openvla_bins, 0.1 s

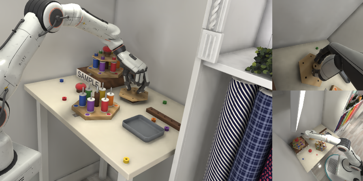R -8 -12 1332, -7 91 40, 96 18 -23, 33, tips 21 39 177, 34 94 178, 9 93 178, -14 57 93, -31 55 85. Camera 587, 12 -91 -41

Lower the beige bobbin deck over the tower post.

128 130 129 128 128 128 46 128 129 128 128 127 128 128 127 128 128 128 128 128 128 128
